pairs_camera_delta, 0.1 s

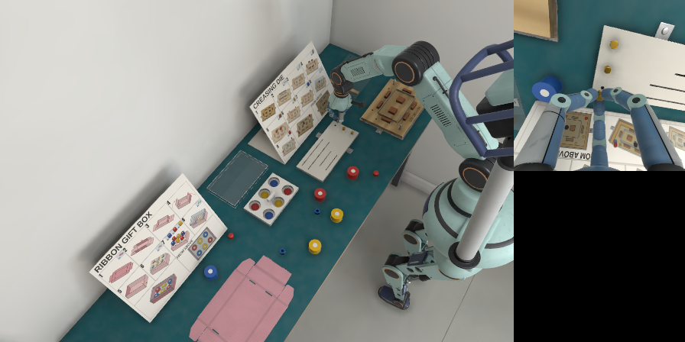R 338 -222 1759, 8 53 84, -82 52 -25, 7, tips 0 -11 146, 10 6 146, -10 5 146. Base. Camera 1443, -8 -54 -84

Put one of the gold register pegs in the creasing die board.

position x=+38 y=-21 z=-1 rotation rx=+0.7 ry=+5.1 rz=+7.9 grip=-7 thumb thumb_x=+0 thumb_y=+9 thumb_z=-4 index index_x=-11 index_y=-7 index_z=-6 middle middle_x=+9 middle_y=-6 middle_z=-6 | base forward=+0 left=+0 turn_left=+0.0
